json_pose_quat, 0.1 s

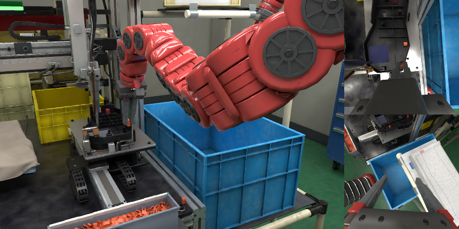R 683 -168 1198, 26 35 -90, 84 -54 3, 80. L 735 226 999, 35 0 -94, 1 -100 0, 9. Camera -104 489 1304, 85 -42 -31, -44 -90 0
{"right": {"position": [0.683, -0.168, 1.198], "rotation": [0.094, -0.854, -0.470, -0.202], "gripper": 0.080}, "left": {"position": [0.735, 0.226, 0.999], "rotation": [0.000, 0.984, 0.003, 0.176], "gripper": 0.009}}

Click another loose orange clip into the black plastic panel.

{"right": {"rotation": [0.094, -0.854, -0.469, -0.203]}, "left": {"position": [0.736, 0.227, 0.997], "gripper": 0.000}}
